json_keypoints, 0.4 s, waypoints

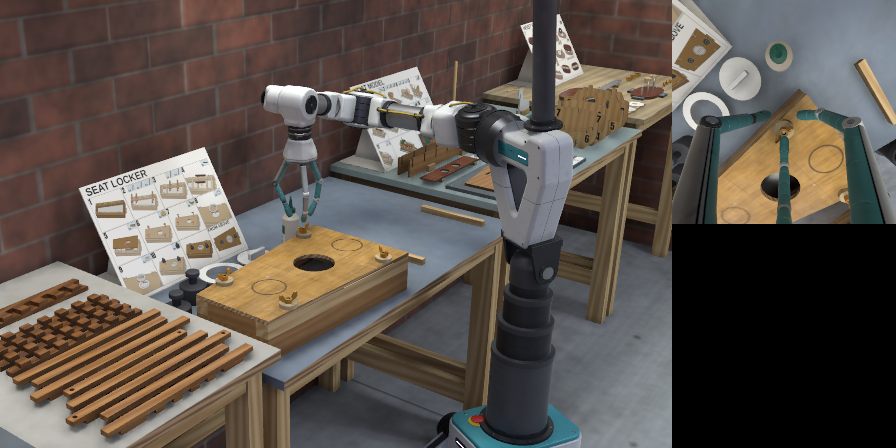R 478 -346 148, -1 1 -100, -76 65 1, 44, tips 0 -29 199, 25 15 200, -23 14 199. Base. Camera 1268 1604 971, -38 -84 -37, -91 41 1
{"arm": {"points": [478.6, -347.2, 268.2, 502.2, -366.5, 147.8, 453.5, -324.6, 148.7], "thumb": [0.0, -29.2, 199.4], "index": [25.1, 14.6, 199.5], "middle": [-23.4, 14.1, 199.0]}, "base": [0.0, 0.0, 0.000]}

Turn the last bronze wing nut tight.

{"arm": {"points": [492.4, -302.9, 268.3, 521.8, -289.6, 148.2, 461.7, -315.3, 148.4], "index": [24.8, 14.7, 199.3], "middle": [-25.0, 14.8, 199.3]}, "base": [0.3, 0.5, 0.000]}
